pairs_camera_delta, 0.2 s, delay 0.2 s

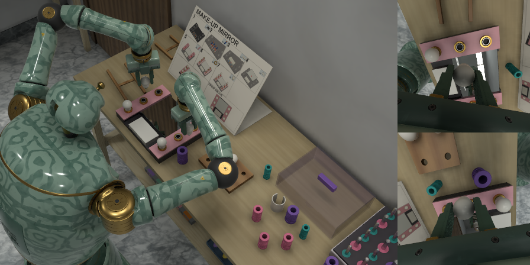R -33 -15 1661, 0 61 79, -78 49 -38, 34. L -192 -185 1754, 0 61 79, 98 -17 14, 34. Base. Camera 1438, 0 -61 -79

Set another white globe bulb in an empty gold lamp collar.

R: position x=+0 y=+0 z=+0 grip=-3 | L: position x=+0 y=+0 z=+0 grip=-3 | base forward=-6 left=+67 turn_left=-3.7
